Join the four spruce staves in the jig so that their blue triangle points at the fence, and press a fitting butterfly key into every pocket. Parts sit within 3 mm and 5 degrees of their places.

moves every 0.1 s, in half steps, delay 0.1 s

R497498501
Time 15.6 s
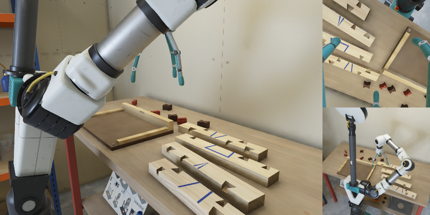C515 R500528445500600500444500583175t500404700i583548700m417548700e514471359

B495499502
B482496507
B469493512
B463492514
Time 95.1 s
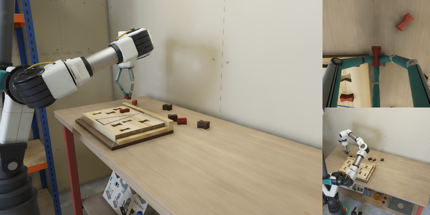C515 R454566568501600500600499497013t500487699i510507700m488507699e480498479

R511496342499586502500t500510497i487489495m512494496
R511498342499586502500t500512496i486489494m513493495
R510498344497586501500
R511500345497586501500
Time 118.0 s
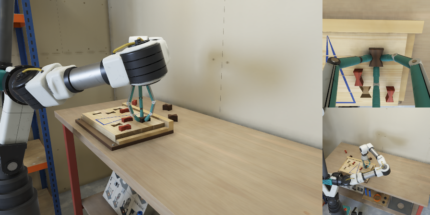C515 R478574491501600499512499401023t500482699i515509700m484509699e487510404

R532458536500516500500t500488500i512506500m489506500
R557468564500530500500
R579480589500542500500
R592492602500550500500
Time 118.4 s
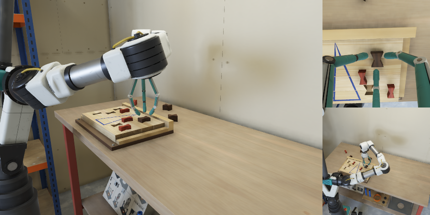C515 R483568497501600499502499400048t500470699i526515700m474515699e488505412

R599496610503554499500e515474601
R596500607503552499500t500499500
R590506598502548497500
R572514582502540497500
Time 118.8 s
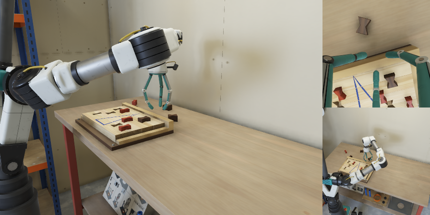C515 R499568514499600499474499403049t500469699i527516700m473515699e490501429

R554526561502530497500
R534532540501520498500
R518534520
R505526508
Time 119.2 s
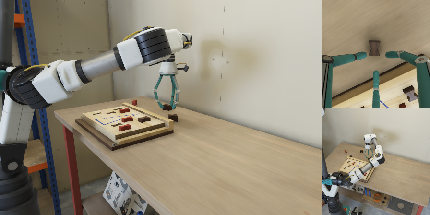C515 R508572524500600499458499409050t500468699i527516700m473515699e491502437

hold
hold
hold
R497498501
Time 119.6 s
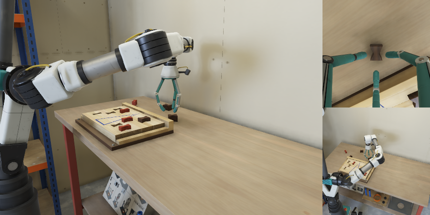C515 R508575525500600499457499410050t500468699i527516700m473515699e491503437

hold
R497500501t500502500i497498499m502499500
R498512499t500504500i495497499m504498500
R498526499503500499500i495497500
R498536499t500504500i496498500m504498500
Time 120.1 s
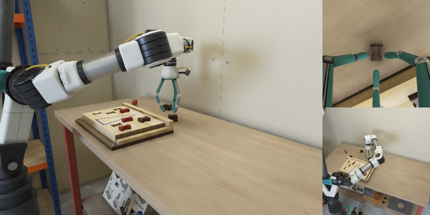C515 R509577525500600500457500409042t500472699i523513699m476514699e492504437

R498538499t500504500i496498500m504498500
R496530500t500504500i496498500
R496522500t500504500i496498500m504498500
Rt500504500i496498500m504498500
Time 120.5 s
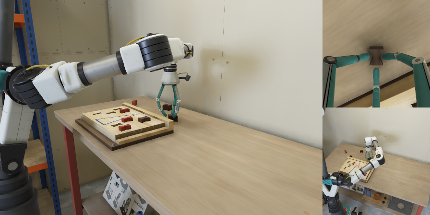C515 R509583525500600500458501409032t500477699i518511699m480511699e492506436

Rt500504500i496498500
Rt500504500i496498500m503498500
Rt500504500i496498500m503498500
Rt500504500i496498500m503498500
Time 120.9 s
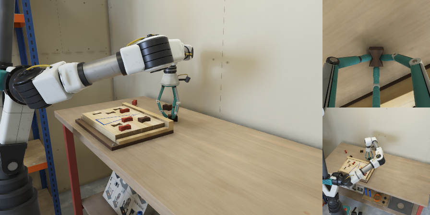C515 R509584525500600501457501410022t500482699i514508699m485509699e492507436

Rt500504500i496498500m503498500
Rt500501500i499499500m501499500
Rt500504499i494496498m506496498
R497486501t500508497i489493495m511493496
R497462501t500511496i486492494m514492495
R490430501500498500500m513493495
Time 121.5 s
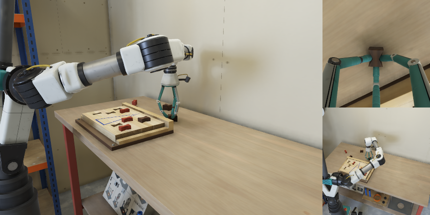C515 R509583525500600500457501410018t500484699i512507699m486508699e492506436

R480402502500496500500e488462504
R450396502500490500500t500509497i488491495e485452502
R406410503498480499500e485456498
R366438504498470499500e488466497
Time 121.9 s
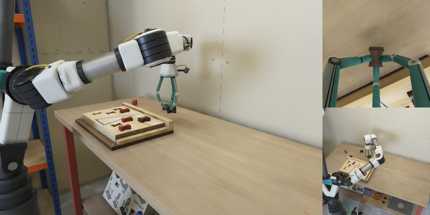C515 R505569525500600501460501408018t500484699i512507699m486508699e490499436

R343466504498466499500
R333484505499464502500
R328494504499464502500
R327498506499462502500
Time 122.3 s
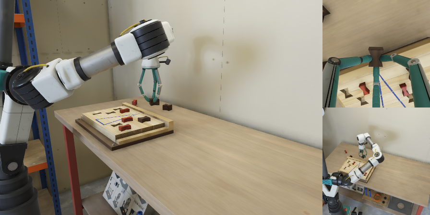C515 R481563526501600500478501403018t500484699i512507699m487508699e489495438

R325498505499462502500e490476539
R334500503499464502500
R347504504501466503500
R371512503501472503500
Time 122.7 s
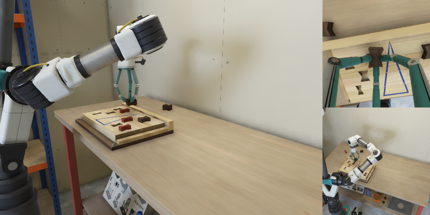C515 R454563526501600500498500400018t500484699i512507699m487508699e486491445

R402526503501478503500
R434532500499486502500
R462534500
R482528498
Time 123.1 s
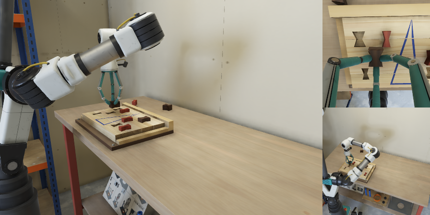C515 R438567527500600500510500401018t500484699i512507699m487508699e485491452

R493518500
hold
hold
hold
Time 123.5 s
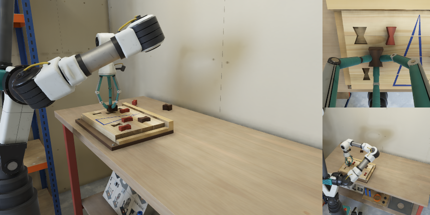C515 R437571527500600500511500401018t500484699i512507699m487508699e486492453

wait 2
R490498494500498500500
R486500489498496499500e500498496
R486502489e500498496
R490504494e502502497
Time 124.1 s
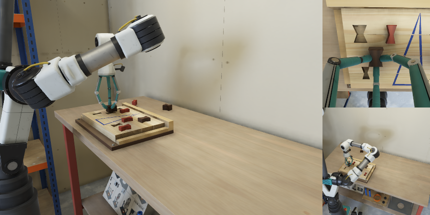C515 R436571525500600500512500401018t500484699i512507699m487508699e486491452

R494506499e502502497
R496508500
R496508500
R496512500
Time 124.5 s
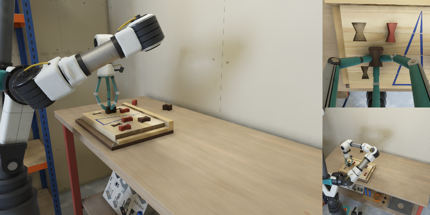C515 R436572525500600499513499401018t500484699i512507699m487508699e485491453

hold
hold
hold
hold
R498506499
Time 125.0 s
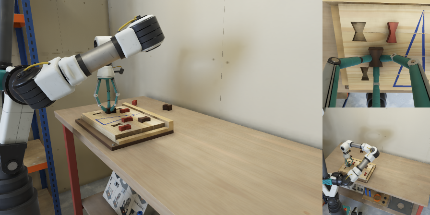C515 R436574525500600499513499401018t500484699i512507699m487508699e486492453

R498512499
R498516499
R497514501
hold
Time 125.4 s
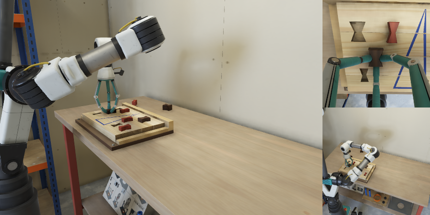C515 R436576525500600499513499401018t500484699i512507699m487508699e486493453

R497504501
hold
Ri487492495
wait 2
R497500501t500504499i493496498m506496498
R497496501t500499500i500499500m501500500
R497492501i501500500m499500500
R497484501t500499500i501501500m499501500
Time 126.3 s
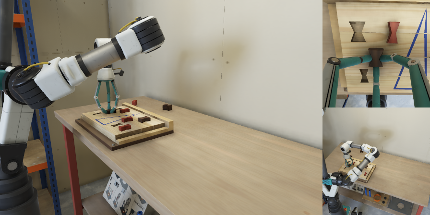C515 R436576525500600499513499401020t500483699i513508699m486508699e486493454

R497472501t500498500i502501500m498501500
R499460506500498500500t500497500i502501500m498501500
R507456535500490500500t500491500i509505500m492504500
R517462572502478501500t500488500i512507500m489506500
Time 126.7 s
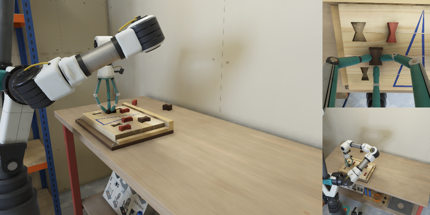C515 R436572525500600499513499401025t500480699i515509699m484510699e485491454

R528474614502466501500t500491501e485504573
R538486641500456500500
R542494657501452498500i502501500
R544498661501450498500
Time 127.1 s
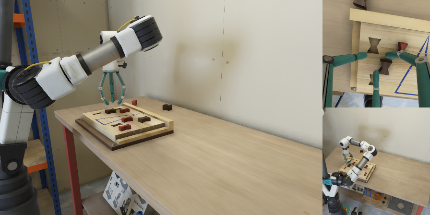C515 R441568543499600499531499405049t500469700i527516700m473515699e482492468

R543498663503450499500
R543498663503450499500
R543498663503450499500e440534623
R544500661504450498500e428532625
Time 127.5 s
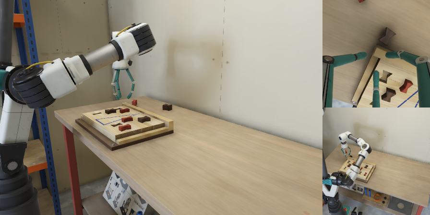C515 R448568569499600499556500417049t500469700i527516700m473515699e475498488

R541504650504454498500
R536508633504458498500
R527520604504466498500t500499500
R520530578504476498500
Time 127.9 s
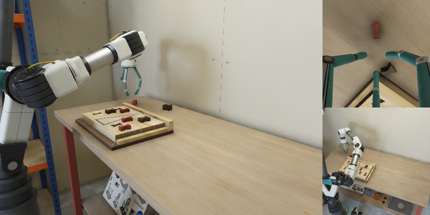C515 R454569593499600499575500434049t500469700i527516700m473515699e462504506

R512534545504486498500
R505532522
R500522507
R497512501501498498500
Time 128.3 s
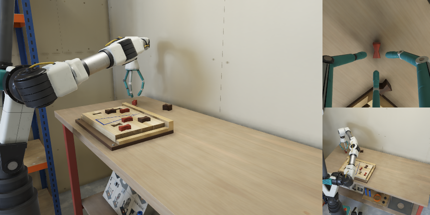C515 R457574601499600500580501440050t500468700i527516700m473515699e458508511

hold
hold
hold
hold
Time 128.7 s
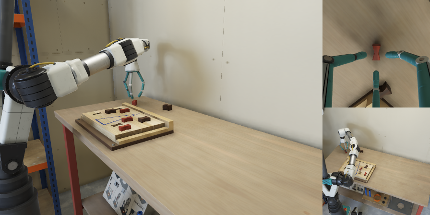C515 R457575601500600500581500441050t500468700i527516700m473515699e458508511

hold
R498510499t500505500i496497500m504498500
R498524499
R498536499498502499500t500506500i496497500
R498538499t500505500i495498500m504498500
R496532500t500505500i495498500
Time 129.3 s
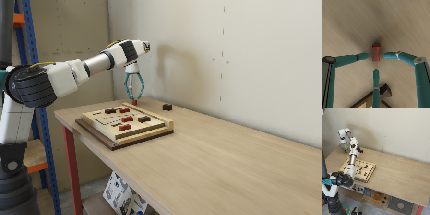C515 R457579601500600500580500440040t500474700i523513699m477513699e459510511

R496522500t500505500i495498500m504498500
R497512498t500505500i496497500m504498500
Rt500505500i496497500
Rt500505500i496497500m503498500
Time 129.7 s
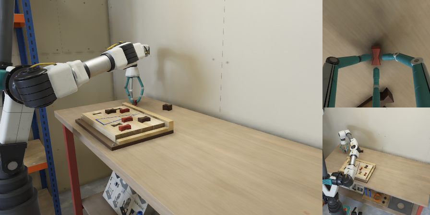C515 R457583601500600500580500440027t500481700i517510699m482511699e459512511

Rt500505500i496498500m503498500
Rt500505500i496498500m503498500
Rt500505500i496498500m503498500
Rt500506500i496497500m503498501
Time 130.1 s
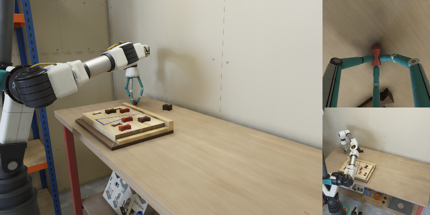C515 R457583601500600500580500440017t500487700i513508700m485509699e459512511

Rt500500499i500499500m503498501
R497486501t500499499m504498500
R497464501t500505498i495496498m504498498
R493436493500502500500t500511498i488494496m507496497
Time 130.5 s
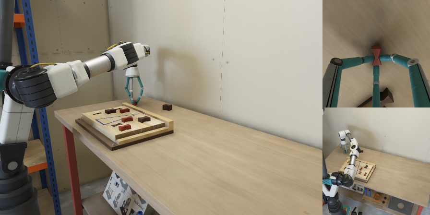C515 R457582601500600500580500440015t500487699i513507700m488507700e459511511

R487410480500506500500t500514496i484492494m510494495
R475408449500514500500t500511496
R458420413500526500500i486489494m511493495
R443446380500536500500t500509497
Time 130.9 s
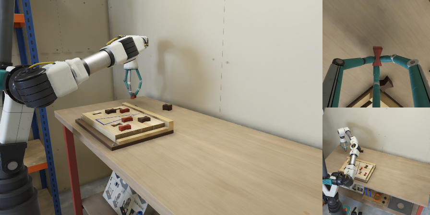C515 R454569595500600500576500435012t500490699i511509700m488507699e462503505

R434470360500542500500t500510497i486488494m512493496e572448391
R429486353500546500500t500511496i485488493m513493495
R425496351499546502500t500512496
R425498351499548502500
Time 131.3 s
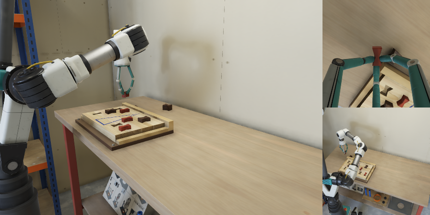C515 R444565572501600501558500419012t500490699i511508700m488507699e473494487

R425500351498548503500
R425498351496548502500e531472408
R425500351496546502500e524472411
R428500357497544501500e519472416
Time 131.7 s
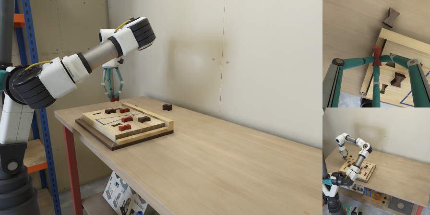C515 R433565549501600501536501407012t500490699i511508700m488507699e479489472

R434502367497542501500e517478423
R443508387499536502500e511484436
R453516408497528501500
R467522435497520501500
